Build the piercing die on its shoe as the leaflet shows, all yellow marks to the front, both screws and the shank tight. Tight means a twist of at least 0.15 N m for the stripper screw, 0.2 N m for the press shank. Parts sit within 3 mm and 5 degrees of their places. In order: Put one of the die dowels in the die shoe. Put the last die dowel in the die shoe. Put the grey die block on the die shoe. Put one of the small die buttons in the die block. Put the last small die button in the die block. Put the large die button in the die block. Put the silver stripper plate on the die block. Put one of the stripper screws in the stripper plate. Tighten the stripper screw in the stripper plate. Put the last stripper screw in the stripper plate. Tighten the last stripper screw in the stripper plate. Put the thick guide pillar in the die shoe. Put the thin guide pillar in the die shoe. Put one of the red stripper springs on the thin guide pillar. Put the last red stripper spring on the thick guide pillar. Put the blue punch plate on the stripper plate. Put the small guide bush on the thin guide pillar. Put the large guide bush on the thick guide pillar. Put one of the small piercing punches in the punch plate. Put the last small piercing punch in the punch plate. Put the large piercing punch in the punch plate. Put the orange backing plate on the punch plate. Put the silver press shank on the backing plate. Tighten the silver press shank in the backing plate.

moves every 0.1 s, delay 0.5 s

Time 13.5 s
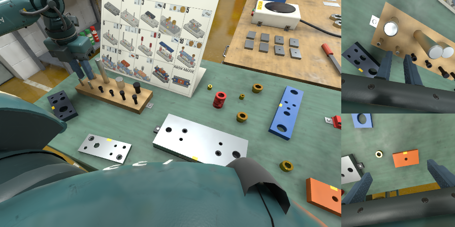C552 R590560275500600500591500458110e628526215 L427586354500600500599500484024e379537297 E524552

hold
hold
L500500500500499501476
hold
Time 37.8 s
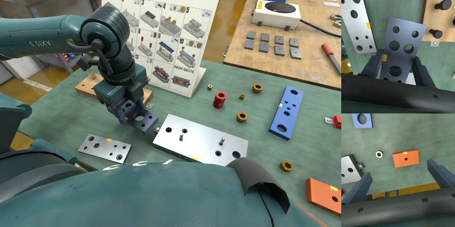C552 R590561275500600500591500458110e628526214 L477585313500600500555501584056e407538326 E524552

L535504489500495499500
L523508493501497499500
L510506498
L503500500500499500500
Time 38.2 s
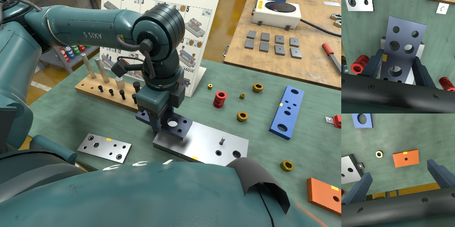C552 R590560275500600500591500458110e628525214 L499582306499600500545500589056e434536336 E524552

hold
hold
L505498498
L511498496
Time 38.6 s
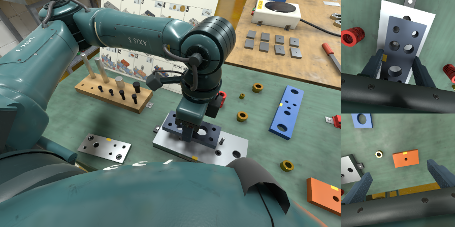C552 R590560275500600500591500458110e628525214 L512585301500600500540500592056e447538337 E524552

L514497495
L512497496
L507497497
hold
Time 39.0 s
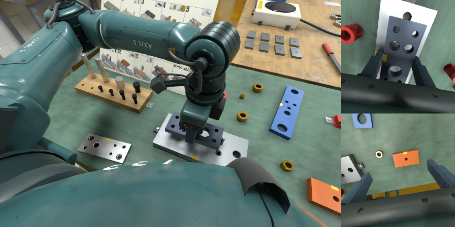C552 R590560275500600500591500458110e628525214 L513585301500600500539500592056e448538337 E524552

hold
hold
L500499500
L500500500
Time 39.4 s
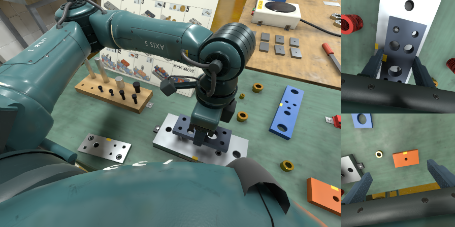C552 R590560275500600500591500458110e628525214 L518585299500600500539500592056e454537337 E524552

L500501500
L500502500
L500503500
L500503500
L500503500
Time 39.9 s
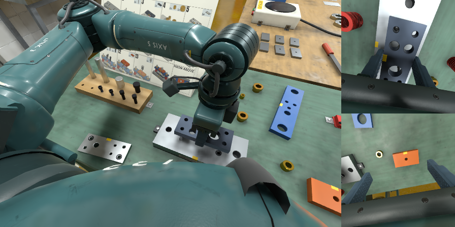C552 R590560275500600500591500458110e628525214 L518585299500600500539500592056e454538337 E524552

L499503500
L499502500
L500502500
L501503500
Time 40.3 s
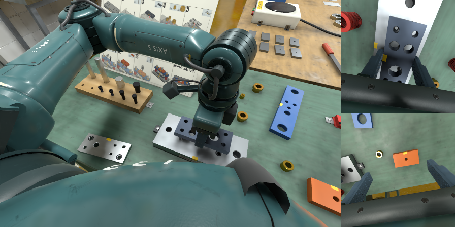C552 R590560275500600500591500458110e628525214 L518587299500600500539500592056e454539337 E524552

L500503499
L500503499
L500502500
L500502500
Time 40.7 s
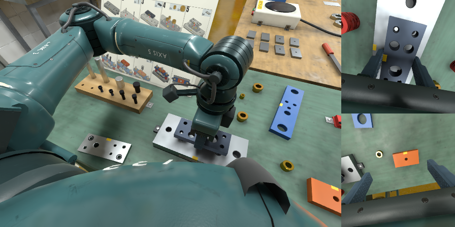C552 R590560275500600500591500458110e628525214 L518590300500600500539500592056e453540337 E524552

L500503500
L500503500
L500502500
L500501500
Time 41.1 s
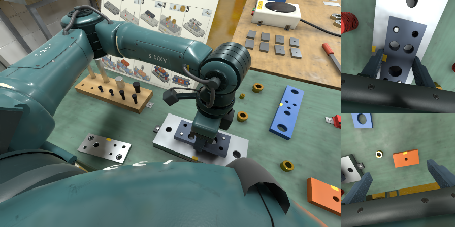C552 R590560275500600500591500458110e628525214 L518592299500600500539500592056e454542337 E524552

hold
hold
L500498500
hold
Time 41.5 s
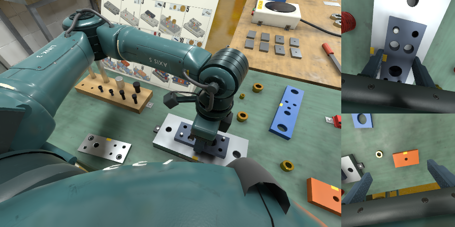C552 R590560275500600500591500458110e628525214 L518594300500600500539500592056e453543337 E524552

hold
hold
hold
hold
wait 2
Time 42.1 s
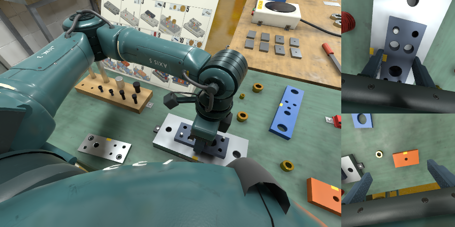C552 R590560275500600500591500458110e628525214 L518594300500600500539500592056e453543337 E524552

L500500500500500500510
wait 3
R499499501 L500498500
R497495508 L499490499
R493493518 L496481501
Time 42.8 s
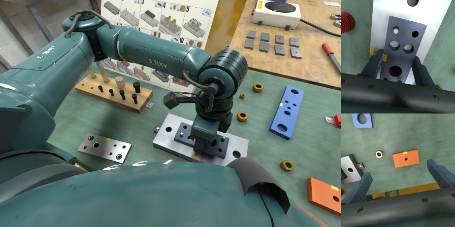C552 R590560275500600500591500458110e628525214 L518595300500600500539500592062e453543337 E524552

R488499530 L485476509
R484508539500499500460 L473475516
R482514543500499500460 L464478521
R482516543500500500460 L459483523
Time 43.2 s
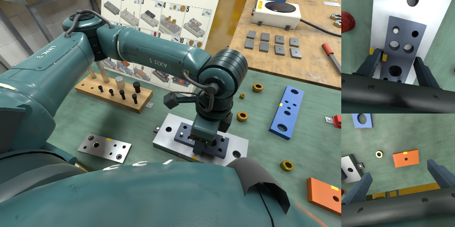C552 R590559276500600500591500458110e628524216 L518594300500600500539500592066e453542337 E524552

R483518542501500500460 L457487524
R483520542501500499460e483501538 L457488524
R483520542501500500460 L456489525
R483520542501499500460 L456491525
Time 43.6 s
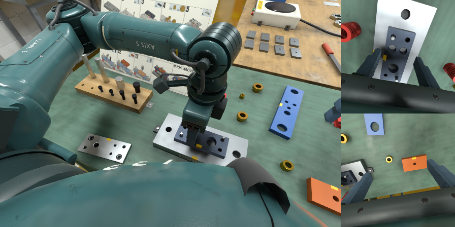C552 R584560290500600500591500458104e625523233 L510583304500600500539500592066e440537337 E524552

R483521542 L456493525
R484521541 L456494525
R484522541 L457497525
R484524540 L460501523
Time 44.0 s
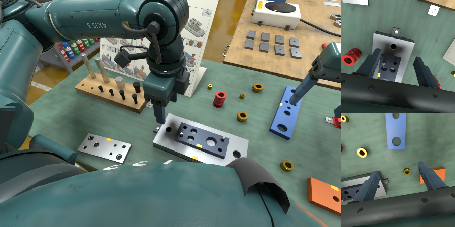C552 R577568309500600499591499458068e617524250 L491577315500600500539500592066e416535331 E524552

R485526539 L470507517
R487526534501499500500 L482511511
R492524524 L492508505
R496519514
